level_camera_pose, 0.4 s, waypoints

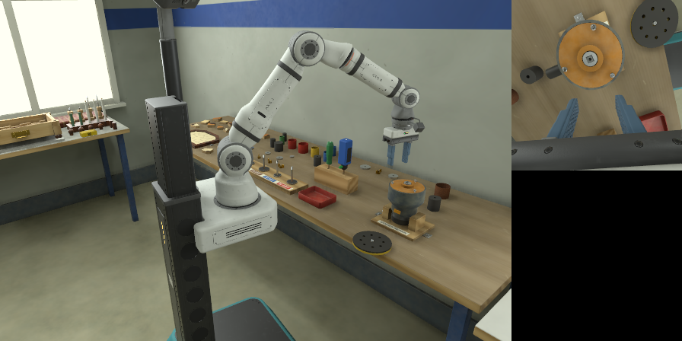R 480 492 1213, 0 100 0, -94 0 -34, 50. Base. Camera 1484, -1 39 92, 100 4 0
R620623553500600500406500466050 B500500500

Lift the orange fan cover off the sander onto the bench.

R626630541501600500404501473050
